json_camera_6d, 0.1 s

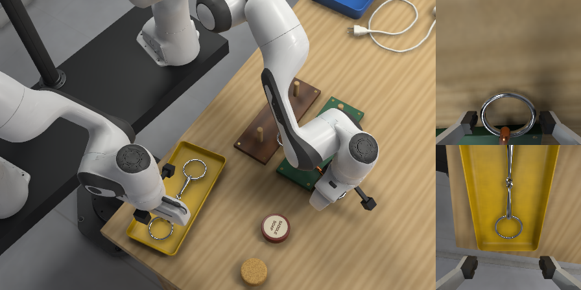R -159 170 1435, 7 51 86, 90 34 -28, 80. L 317 112 1531, -3 38 93, -72 64 -28, 80. Camera 1418, -7 -50 -86
{"right": {"position": [-0.159, 0.170, 1.435], "rotation": [0.434, -0.792, 0.430, 0.898, 0.343, -0.275], "gripper": 0.080}, "left": {"position": [0.317, 0.112, 1.531], "rotation": [0.698, 0.672, -0.249, -0.716, 0.638, -0.284], "gripper": 0.080}}

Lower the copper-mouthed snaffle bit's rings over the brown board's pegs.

{"right": {"position": [-0.159, 0.170, 1.435], "rotation": [0.434, -0.792, 0.429, 0.898, 0.342, -0.275], "gripper": 0.080}, "left": {"position": [0.317, 0.114, 1.534], "rotation": [0.698, 0.672, -0.249, -0.716, 0.638, -0.284], "gripper": 0.040}}
